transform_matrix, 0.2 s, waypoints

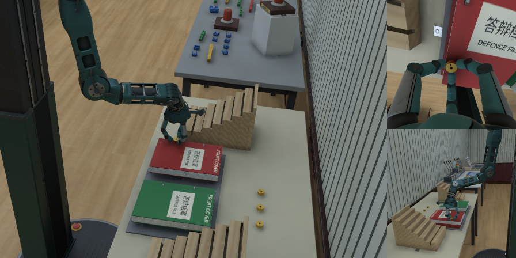R 362 205 820, 0 -1 -100, -29 -96 1, 25, tips 0 -22 152, 17 10 152, -18 10 152. Base. Camera 603 -1264 1900, -10 82 -57, 99 16 6
matrix: 0.956 -0.292 -0.004 0.362 -0.292 -0.956 -0.006 0.205 -0.002 0.007 -1.000 0.820; gripper: 0.025; thumb: 0.000 -0.022 0.152; index: 0.017 0.010 0.152; middle: -0.018 0.010 0.152
base: 0.000 0.000 0.000

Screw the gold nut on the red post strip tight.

matrix: 0.802 0.597 0.001 0.363 0.597 -0.802 -0.002 0.205 0.000 0.002 -1.000 0.820; gripper: 0.032; index: 0.021 0.012 0.152; middle: -0.021 0.012 0.152
base: 0.000 0.000 0.001
